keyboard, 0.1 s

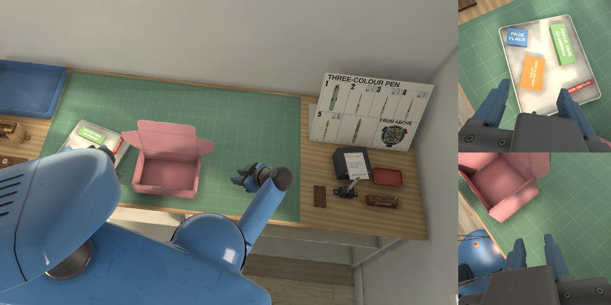R 106 1223 565, -52 77 37, 58 1 81, 30. L -420 1268 649, -40 80 44, 74 0 67, 72. Base. Camera 1381, 5 88 47, 100 -6 0

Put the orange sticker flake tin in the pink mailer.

R> a4 f1 w3 q3
